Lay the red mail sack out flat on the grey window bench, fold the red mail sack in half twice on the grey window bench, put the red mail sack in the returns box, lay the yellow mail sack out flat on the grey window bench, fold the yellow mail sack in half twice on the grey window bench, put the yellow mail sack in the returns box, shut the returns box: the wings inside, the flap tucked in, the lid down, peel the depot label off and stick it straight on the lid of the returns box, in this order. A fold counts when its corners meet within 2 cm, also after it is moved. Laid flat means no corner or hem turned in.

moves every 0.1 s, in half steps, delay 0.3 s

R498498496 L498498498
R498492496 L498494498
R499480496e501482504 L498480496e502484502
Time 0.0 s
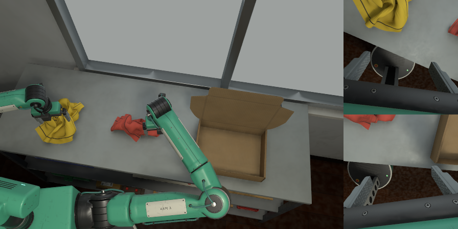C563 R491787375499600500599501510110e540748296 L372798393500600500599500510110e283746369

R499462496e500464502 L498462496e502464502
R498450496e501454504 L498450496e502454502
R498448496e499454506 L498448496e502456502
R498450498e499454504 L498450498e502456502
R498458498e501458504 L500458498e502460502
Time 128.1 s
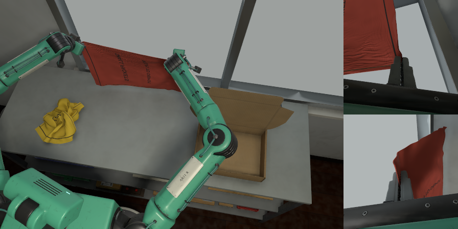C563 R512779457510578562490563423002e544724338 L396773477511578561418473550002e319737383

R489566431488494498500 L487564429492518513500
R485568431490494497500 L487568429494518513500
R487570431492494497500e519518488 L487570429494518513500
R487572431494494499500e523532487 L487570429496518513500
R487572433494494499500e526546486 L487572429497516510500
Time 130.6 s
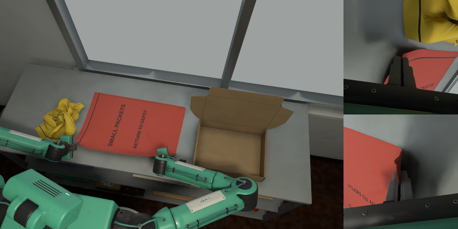C563 R497857372509585552520550415002e570775307 L379854386509585552503447585002e291768369

hold
R500498498
hold
hold
L500498500
L500500500
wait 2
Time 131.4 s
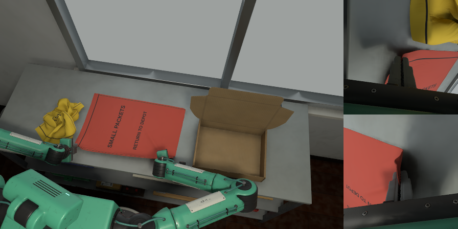C563 R497858371509585552520549415002e570776306 L379855385509585552504447585002e291769369

hold
R500498498502500500524 L498498498500500500524
hold
hold
hold
R499494496 L499496496
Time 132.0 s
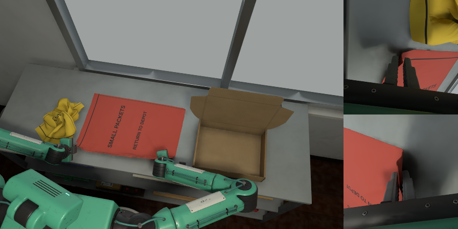C563 R497858371509585552520550416026e570776306 L379856386509585552504447585027e291769369

R499488492498498500500 L501490492498500500500
R496478486496498501500 L500478484496500501500
R495466478494500501500 L497466478494500501500
R495454476490500501500 L497456476490498501500
R495444478486500502500 L499448478484496502500
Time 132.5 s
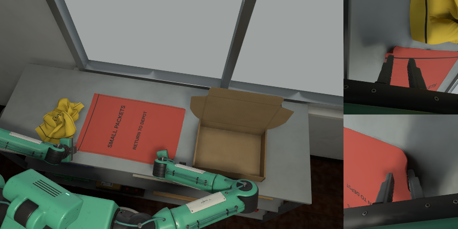C563 R497855370509585551520549415026e571774305 L379853384509586551504449586026e291767368

R499438490478502505503e502458504 L501442490478492501503
R502436504469504506500e498448518 L502438504470488502500
R500434518465506507507 L506438515464482501508
R497440527465508509500 L509442525464476499500
R494450533469510508504 L514450530466470498505
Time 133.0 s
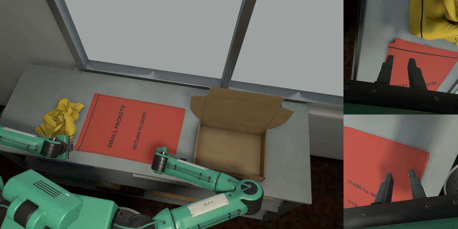C563 R496840367506593535517534407029e572765305 L379839381505593535500465594029e289756368

R491462538475512507500 L520464532471464498500
R489472540479512507500 L522474533478460499500
R491478539482512504500 L522480533482460498500e533490524
R492484531486510502500 L517484526488468500500e527492519
R492490519492508501500 L512488517492478499500e522494513
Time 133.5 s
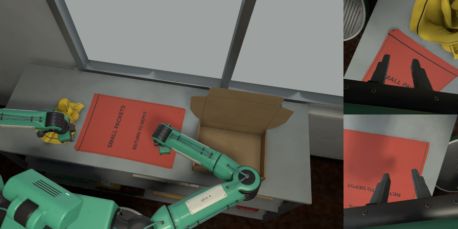C563 R495828376501600508507508401040e567758316 L383828390500600508470493595041e295748371

R495494509496504501500 L507494507496486499500e513500508
hold
L500498498500500500500
R500500498
hold
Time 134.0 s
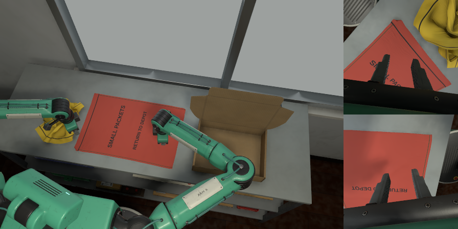C563 R494826382501600500501500400040e564757322 L387825394500600500453500588041e299747374

hold
R501502508500496498500 L498504496500492500500
R505506522499488492497 L495510495500480500500
R510514543496480486500 L493520493500466500500
R512520561496472482495 L491526491500454500496
R513522571495466478500e448496567 L491532489500446500500
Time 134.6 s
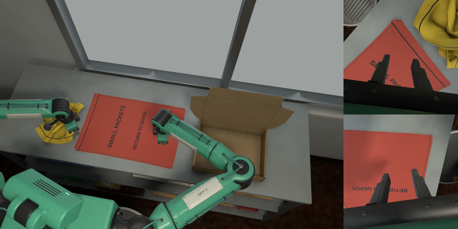C563 R494826383502600500504500400040e563757324 L387826394500600500449500586041e299747374

R516524575495464476495e446494566 L491532489500442500497
R516524577497464474500 L492534487500440500500
R518524574497464474494 L492532487500440500497e498516500
R524526574495464476500 L492530487500438500500e498512500
R527528569495464476495 L491530489502438500500
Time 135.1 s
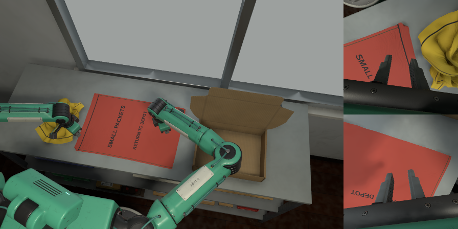C563 R498833402520598498531492405027e550757340 L384834392500600500415500553034e297752374

R531530565495464476500 L493528489502440500500
R532530560497464478495 L493526489500440500500
R536530560497464478500 L493524489500440498500
R536530560495466476497e454512530 L493524489500440498500
R534528556495468478500 L493524489500444500500e502516500
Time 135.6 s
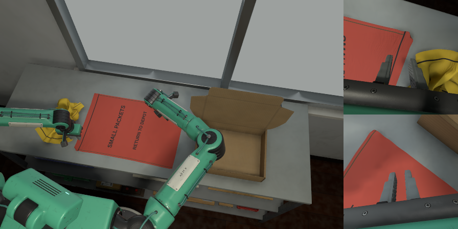C563 R505841421541591503558477422011e537759352 L382843389500600500400500499031e296757373

R529524553497470480494 L493522489500448500500e502514500
R523518537498478486500 L497514490500462500500e500510500
R517512522499484490500 L499508492500476500500
R509504509 L499502496500488500500
hold
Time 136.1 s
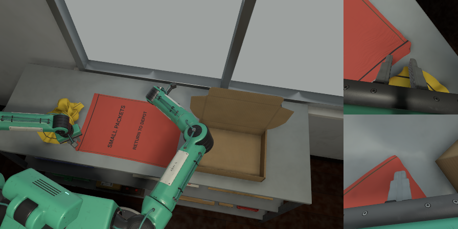C563 R513849437555583513572461443000e527763358 L380850387500600500414500449031e295761372

hold
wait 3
R501500496 L501498496
hold
L502498498
hold
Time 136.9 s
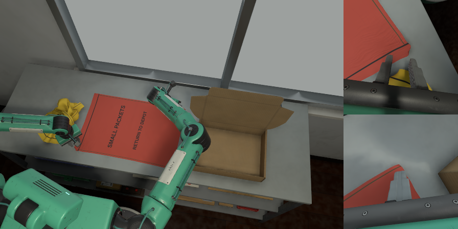C563 R515850439557581515574458447000e527763358 L380850387500600500418500442031e294762372

hold
R518504502 L508510503503500496500
R535510506 L517522506507500491500
R543520506 L519534508509500489500
R539526507 L515540508509500489500
R521526503 L504536501
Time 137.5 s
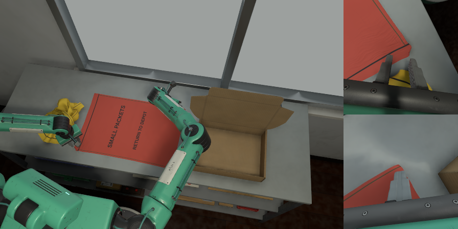C563 R517851439557581515574458447000e528765358 L381852387502600502418503442031e295764372

R502524498 L491526493
R494518497 L480512484
R493512495 L475504479
R493508495 L480500482
R496506497 L486498488
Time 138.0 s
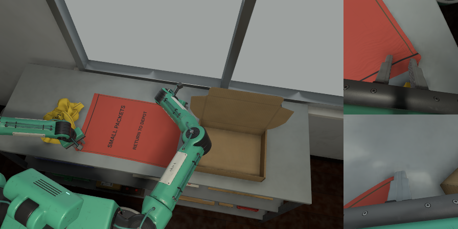C563 R523859441556581515574458447000e527770357 L382861388508599506419510442031e293769370

R498502498502500500500
hold
L500498498
hold
hold
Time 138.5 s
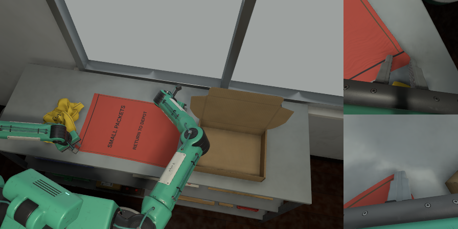C563 R522861440557581516574459446000e527771357 L378861385508599506419510443031e290769368

hold
hold
R502496498
hold
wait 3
R502500498 L502500498
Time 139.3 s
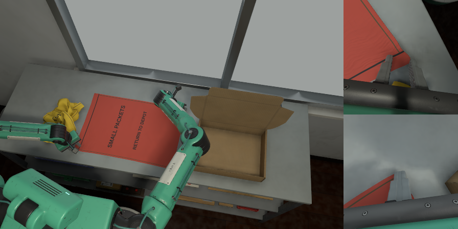C563 R522860440557581516574459446000e527770357 L378861385508599506419510442031e290769367

R502502500 L502502498
R504502499
L500500498
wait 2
R499492496 L500492498
R498482496 L502484500
R491470495 L506470501500496500500
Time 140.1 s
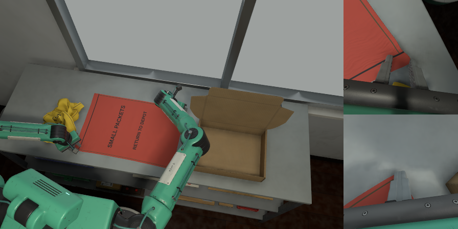C563 R523861441557581516574459446000e527771357 L378862385508599506419510442031e290769368

R485462494498500500500 L510460501498492502500
R475460493 L519454504497484504500
R467462494 L527454507495478507500
R463466495e483478510 L529460508493476507500
R467472496e483484510 L529464508493476507500
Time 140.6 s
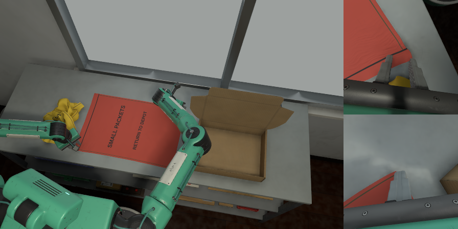C563 R519853440557581515574458447000e528767357 L380854386506600505423508437031e291766369

R475478495e487492508 L521474505495482505500e531488522
R483488494 L512484502496490502500
R492490497 L506490501500494502500
hold
R500498498 L500498498500500500500
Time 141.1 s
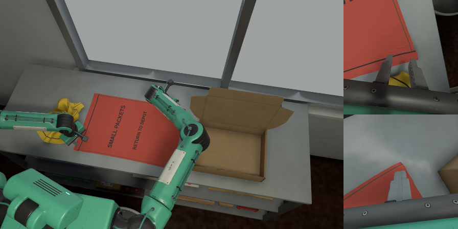C563 R511847439557581515574458447000e526762359 L387846388501600500435501424031e299762375

hold
R500498498500498500500 L502498498500498500500
R492496499499496506500 L509498495500490500500
R480494503496496513510 L521496493500478500500
R464492505491494523507 L537492489500460500500
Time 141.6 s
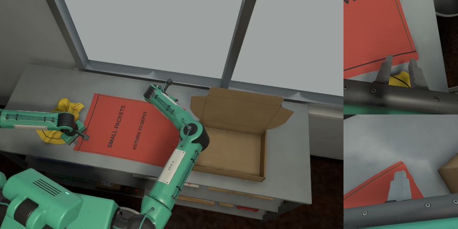C563 R511847439557581515574458447000e526762359 L387845388500600500436500423031e299762375

R449490509488488532507 L552490483500444500503
R441490512487486538500 L560490480498434500500e552510530
R435488511485486540514 L566490479498430500503e558510531
R435488511485486540500 L566490481500428500500e560512528
R433486511487486538511 L566488479500426498503e560512525
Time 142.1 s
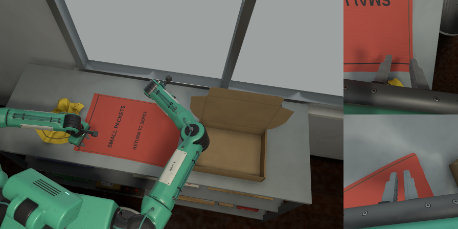C563 R500845442534593511586473457015e526763359 L398844385500600500473500404034e309764381

R435488511488488532500 L564488480500428498500
R435488511491490523503 L564488480500428500500
R431490511496492513500 L564490480498426500500
R433488511499492504500 L564490482500428500500
R433488511500492500500e442498522 L564490480500428500500e564510514
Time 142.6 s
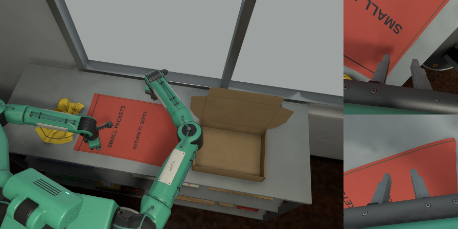C563 R482842445502600501595498470040e519767362 L416841380500600500540500408039e325767387

R435488511500494500500e440496522 L564488480500428498500e564506510
R437488510500494500500 L562488480500430498500
R442488507500494500500 L554490483500436500500
R456490506502496500500 L541492487500452500500
R472494504502498500500 L527494490500470500500
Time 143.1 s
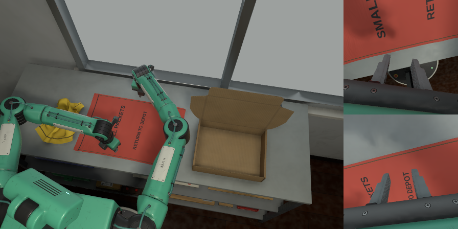C563 R464840449500600500597500476040e505767367 L433839375500600500589500454039e343770391

R486496500 L513496494500486500500
hold
hold
hold
hold
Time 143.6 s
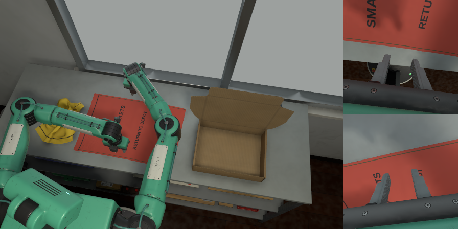C563 R457839450500600500598500478040e500767368 L440838374500600500597500478039e350772391

hold
L498498498
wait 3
R500512498 L500514500
R498530498 L500534502500498500503
R496556499500498500500 L501558504
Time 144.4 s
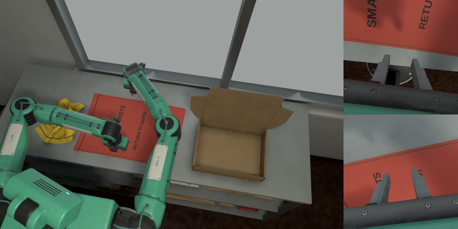C563 R457839450500600500598500478040e500767368 L439838374500600500597500478039e349772391

R496572499500498500504 L499574504502500498505e501540492
R498572498 L499574504502500498500e501538492
R498560498 L498564502e503532494
R500542498 L500544498
R501524496 L500522498
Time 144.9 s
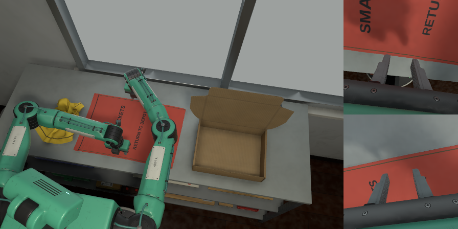C563 R456854451500600500598500479044e495776368 L439853375500600500598500478039e349780389

L500508498
R499500496 L500502498
hold
hold
hold
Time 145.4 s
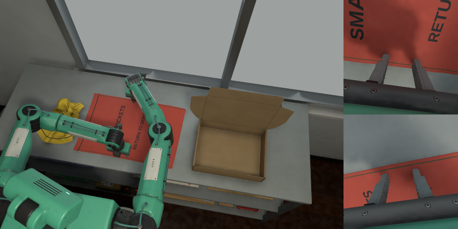C563 R456861451500600500598500479044e492780368 L439860375501600500598499478044e350784389

R501502496 L500502498
R501506496 L500504498
R499506496 L502506498
R500506498 L502506498
R500508498 L500508498
R499506496 L500506498
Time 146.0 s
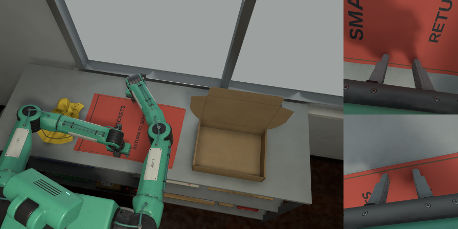C563 R456862451500600500598500479044e491781368 L439861375501600500598499478044e350785389

L500504498
hold
hold
R499504496 L500504498500500500500
R499506496 L500504498500500502500
R501506496500500500490 L500506498500500502490
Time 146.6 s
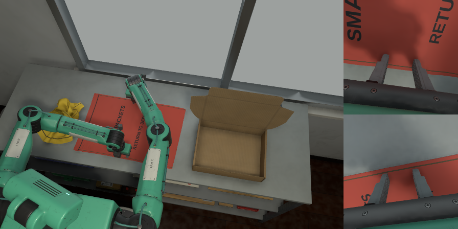C563 R456863451500600500598500479044e490782368 L440862375500600500598500478044e350785388

R502506498 L499506496
R502506498498500500490 L498506496500500500490
R502506500 L498506496500500500492
R500508500500500500490 L497506494500500502490
R500508500502500500490 L499506494500500502490
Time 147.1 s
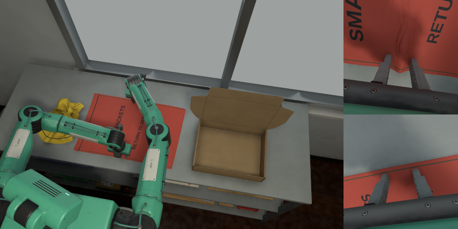C563 R456863451500600500598499479034e489782368 L440862375499600501598501478034e351785388

R502506498500500500490 L499508494500500500490
R502506500500500500490 L497508494500500500493
R502506500500500500490 L497506494498500500493
R502506500500500500493 L497506494498500502495
R502506500502500500493
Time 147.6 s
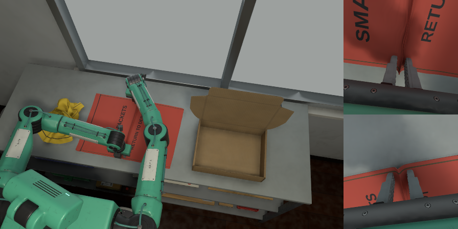C563 R456863452500600499598499479014e487782368 L439862375499600501598501479009e351785388

R500506498502500500495 L497508494500500500500
hold
hold
R500490498 L498492496
R499470496 L498470496
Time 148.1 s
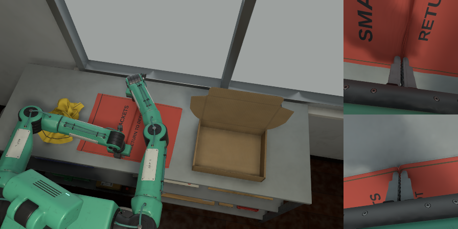C563 R456863452501600500598499479003e487782368 L439862374499600501598501479003e351785388

R499436496 L499436496
R501408494 L501410496
R501392494e521444505 L499398496e496444513
R499388494e515440506 L500392498498500500500e495438511
R499388496e513442504 L500390500e495442507
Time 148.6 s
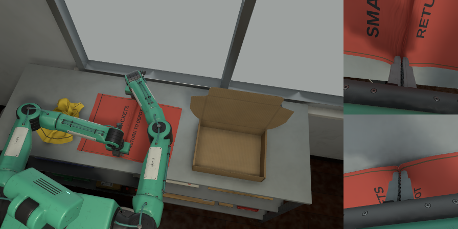C563 R456852452501600500598499479003e494776368 L439850374499600501598501479003e350780390

R499388496e504446503 L500390500e497444506
R499386496e500446502 L500390498e499442504
R497390494e494448501 L498394498e496444502
R485398496e482452500 L488398500e486448500
R469410498504500499500e472458504 L474410501498500498500e473456497
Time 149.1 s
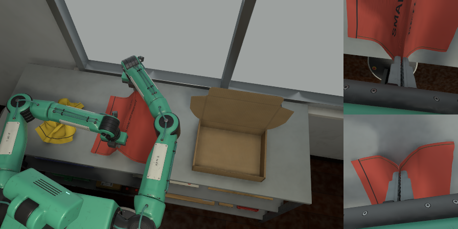C563 R456822452501600500598499479003e499759369 L439821375499600500598501479003e349763392

R442426504508500499500 L448428505
R420446504512498498500 L424446506500498500500
R402462507514498498500 L408462508
R394476508514498498500 L402476507500498502500
R392488508516496500500e414492505 L400488507501498504500
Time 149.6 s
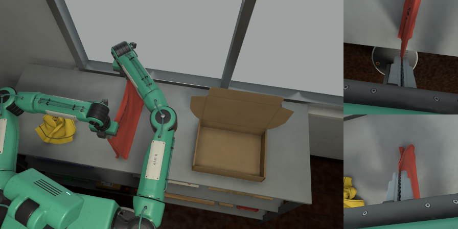C563 R445800453501600505598500479003e493748369 L429799376500600500598500479003e338751390

R394492508517496504500 L400494509501496508500
R400494507517496510500 L406498508502496514500
R408498506518494514500 L416498507502498518500e442490473
R434498505516494512500 L438498504502498516500e459486479
R460496501511496511500 L462498501502498512500e480482486
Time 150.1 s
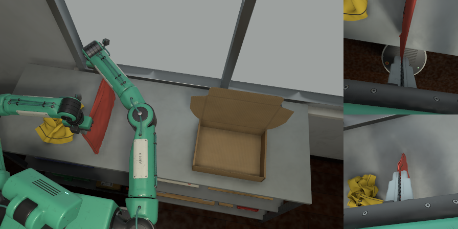C563 R416796456499598519598505482003e473747370 L402796379495600500598505482003e313751383

R482498498 L484498498501500508500e489482493
R498498498 Le498492498
hold
hold
R501496496
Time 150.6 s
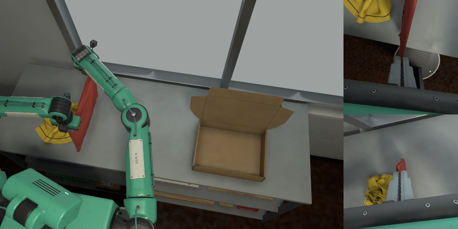C563 R405797457491596527598513486003e470748370 L392796380486599502597514483003e307746379

hold
hold
R505498493 L505498495
hold
hold
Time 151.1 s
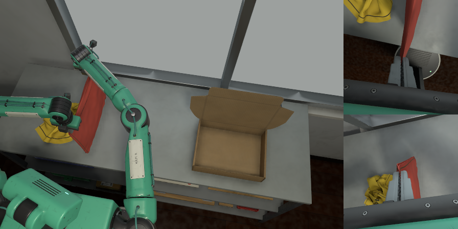C563 R405797457491596527598513486003e470748370 L392795380486599502597514483003e307746379

hold
hold
R511506494501498504500 L512508496500500502500
R525516493501498508500 L525518493503500506500
R547532492502496514500 L547532490504500512500e566492530
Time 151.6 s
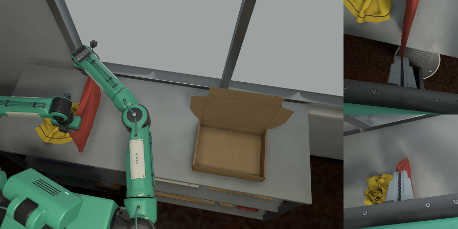C563 R405797457491596527598513486003e470748370 L392796380486599502597514483003e308746379

R563546490502494518500 L563546488504500518500e591480536
R575556486503494520500 L573556486505500520500e610492538
R577560484503494520500 L575560484505500520500e616516535
R573560484500496518500 L573562484504500516500e613530528
R571562485500496514500 L570564483502500512500e609532518
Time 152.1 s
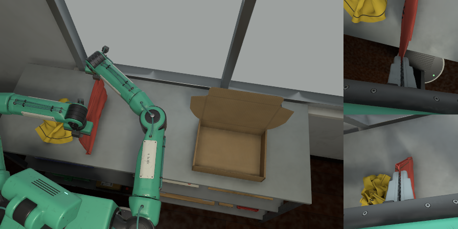C563 R418807455478593528596525490003e493756370 L405806378474596504595526483003e328744387

R571566487499498508500e560546480 L571566485501500508500
R571568487499498506500e550540481 L571566485503500506500
R571566487499498506500 L571566485502500504500
R573572484497500504500 L571570485500500502500
R571568487497500504500 L571568487500500502500
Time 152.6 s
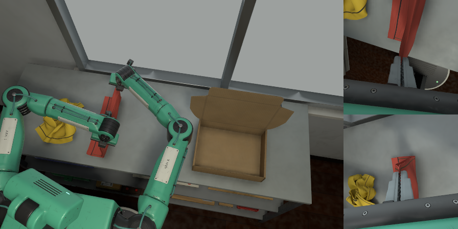C563 R437825452467590527593536493003e514768364 L424824374463593506591537484003e357752392

R569570487499498504500 L571570487501500504500
R571568487499498504500 L569568487502500504500
R569566487499500504500e527536476 L569566485502500504500
R565562488499500504500 L565564486
R559556488499500504500 L557558489500500502500
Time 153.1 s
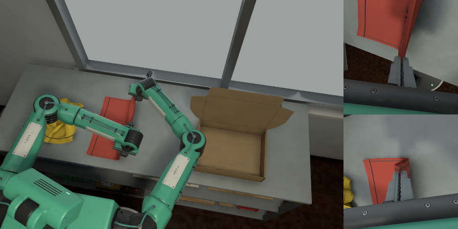C563 R457845448462589524591540493003e526781356 L444844371459591507590541485003e380767388

R543544490 L541542493500500502500
R526526495500500502500 L528526494
R510510497 L512510496
L500502498
R498498498
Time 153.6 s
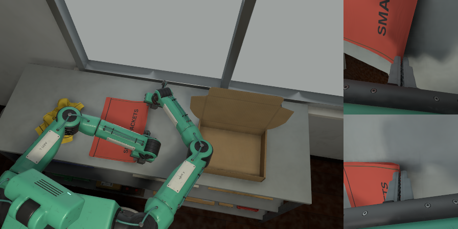C563 R471859446459588523590544493003e532788350 L458857368457590507589544485003e396777381

hold
hold
hold
R496496499 L496498499
R494498501 L494498499
R494498501
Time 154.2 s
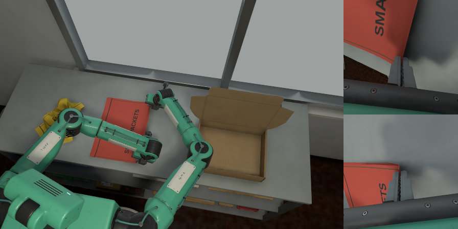C563 R472859446459588523590544493003e532788350 L459858368457590507589543485003e396777381

hold
R498496498500500500500
L498498498
R498496498500500500520 L498498498500500500519
R498498498
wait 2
